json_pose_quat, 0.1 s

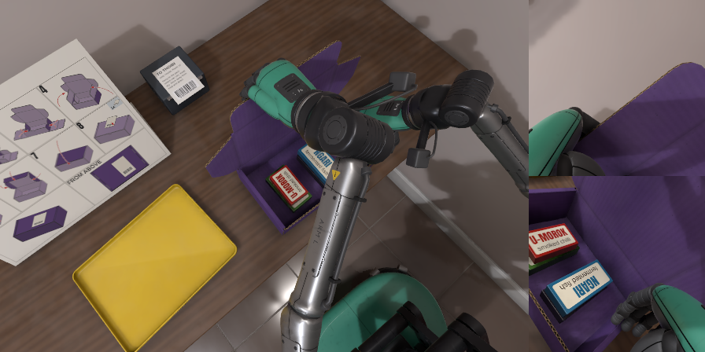R 543 -172 860, -13 -5 -99, 92 36 -14, 55, tips 15 11 125, 21 81 126, 4 81 126, -12 81 122, -28 82 109. L 672 -27 1005, 33 0 -95, -95 2 -33, 13, tips 15 -33 123, 21 -59 125, 4 -62 125, -13 -62 122, -28 -64 109. Base. Camera 454 143 1449, 26 -16 -95, -60 -80 -3
{"right": {"position": [0.543, -0.172, 0.860], "rotation": [0.041, -0.563, -0.824, 0.057], "gripper": 0.055, "thumb": [0.015, 0.011, 0.125], "index": [0.021, 0.081, 0.126], "middle": [0.004, 0.081, 0.126], "ring": [-0.012, 0.081, 0.122], "little": [-0.028, 0.082, 0.109]}, "left": {"position": [0.672, -0.027, 1.005], "rotation": [0.117, -0.690, 0.705, -0.117], "gripper": 0.013, "thumb": [0.015, -0.033, 0.123], "index": [0.021, -0.059, 0.125], "middle": [0.004, -0.062, 0.125], "ring": [-0.013, -0.062, 0.122], "little": [-0.028, -0.064, 0.109]}, "base": [0.000, 0.000, 0.000]}

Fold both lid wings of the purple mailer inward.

{"right": {"position": [0.542, -0.172, 0.851], "rotation": [0.040, -0.562, -0.825, 0.055], "gripper": 0.051, "thumb": [0.015, 0.014, 0.125], "index": [0.021, 0.079, 0.126], "middle": [0.004, 0.080, 0.125], "ring": [-0.012, 0.080, 0.122], "little": [-0.028, 0.083, 0.109]}, "left": {"position": [0.669, -0.028, 0.997], "rotation": [0.132, -0.686, 0.703, -0.133], "gripper": 0.008, "thumb": [0.016, -0.038, 0.122], "index": [0.021, -0.056, 0.124], "middle": [0.004, -0.060, 0.124], "ring": [-0.013, -0.059, 0.122]}}
